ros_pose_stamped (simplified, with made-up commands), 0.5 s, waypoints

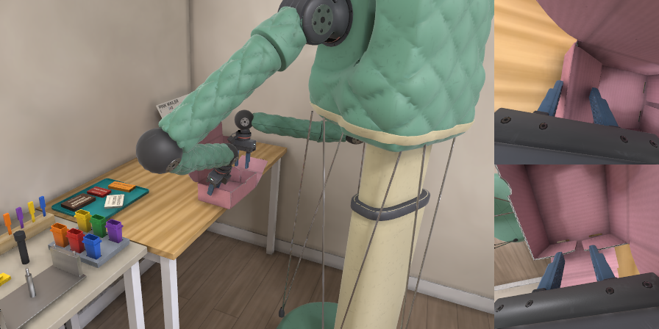R 572 124 100, -4 6 -100, 86 52 -1, 42. L 480 319 65, 45 2 -89, 43 -88 20, 45. Base. Camera -789 1015 798, 76 -52 -39, -55 -84 3
right_pose: {position: {x: 0.5717, y: 0.1237, z: 0.0996}, orientation: {x: -0.492, y: -0.870, z: -0.016, w: 0.034}}
right_gripper: {position: 0.0420}
left_pose: {position: {x: 0.4799, y: 0.3187, z: 0.0648}, orientation: {x: 0.943, y: 0.240, z: 0.227, w: 0.046}}
left_gripper: {position: 0.0450}
base: {forward: 0.0000, left: 0.0000, turn_left: 0.000}

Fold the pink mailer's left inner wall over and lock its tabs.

right_pose: {position: {x: 0.5650, y: 0.0999, z: 0.1497}, orientation: {x: -0.623, y: -0.780, z: -0.048, w: 0.039}}
right_gripper: {position: 0.0340}
left_pose: {position: {x: 0.4744, y: 0.3240, z: 0.0331}, orientation: {x: 0.943, y: 0.260, z: 0.203, w: -0.047}}
left_gripper: {position: 0.0061}
base: {forward: 0.0000, left: 0.0002, turn_left: 0.001}
